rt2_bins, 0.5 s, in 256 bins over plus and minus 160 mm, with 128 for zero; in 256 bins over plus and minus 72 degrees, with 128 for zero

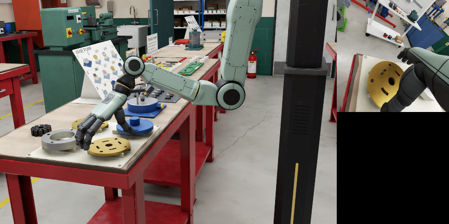R 465 263 37, 1 1 -100, 46 89 1, 115, tips 19 -37 132, 27 149 132, 5 150 132, -16 151 128. Base. Camera -105 1245 490, 33 -89 -30, -94 -34 -2

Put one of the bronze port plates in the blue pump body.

0 126 129 112 128 128 127 0 128 132 130 128 121 133 128 121 134 128 122 134 128 128 128
